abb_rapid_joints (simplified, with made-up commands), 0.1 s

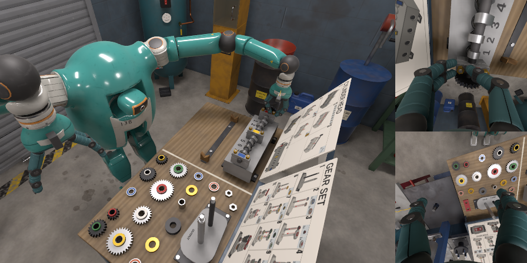R joints 125 85 -84 96 -62 107 131, 417 -319 1206, 0 0 -100, 0 100 0, 126, tips 0 -75 146, 12 74 147, -12 74 147. L joints 86 75 -74 61 -81 88 -158, 542 488 977, 0 -1 -100, -95 -31 1, 17, tips 0 18 145, 12 -16 146, -12 -17 147. Torso joints 472. Base. Camera 845 -343 1629, -49 52 -70, 72 69 1
T_ROB_R: MoveAbsJ [125.3,85.1,-83.8,95.7,-62.0,107.1,130.6], v10, fine, tool0;
T_ROB_R: g_MoveTo 126.1;
T_ROB_R: Set_thumb [0.0,-74.9,145.6];
T_ROB_R: Set_index [11.5,73.6,146.7];
T_ROB_R: Set_middle [-11.5,73.6,146.7];
T_ROB_L: MoveAbsJ [86.3,75.2,-73.8,60.6,-81.0,88.5,-157.7], v10, fine, tool0;
T_ROB_L: g_MoveTo 16.6;
T_ROB_L: Set_thumb [0.0,17.5,145.3];
T_ROB_L: Set_index [11.5,-15.5,146.3];
T_ROB_L: Set_middle [-11.5,-16.9,146.8];
Set_torso [471.9];
Set_base [0.0,0.0,0.0];

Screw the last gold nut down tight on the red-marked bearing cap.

T_ROB_L: MoveAbsJ [86.5,75.3,-73.7,60.6,-81.0,88.8,-157.7], v10, fine, tool0;
T_ROB_L: g_MoveTo 16.7;
T_ROB_L: Set_thumb [0.0,18.2,144.6];
T_ROB_L: Set_index [11.5,-16.5,146.3];
T_ROB_L: Set_middle [-11.5,-16.5,146.8];
Set_base [-0.1,0.0,0.0];
